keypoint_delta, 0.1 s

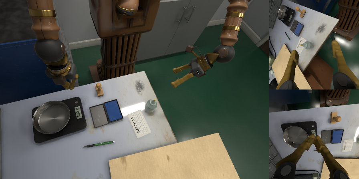R -184 551 290, 0 100 1, 100 0 1, 0. L 269 553 370, -63 77 -8, 30 34 89, 100. Camera 733, 12 88 46, 99 -14 0

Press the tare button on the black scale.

R498526499495500500504500495 L514551509439466478506468465
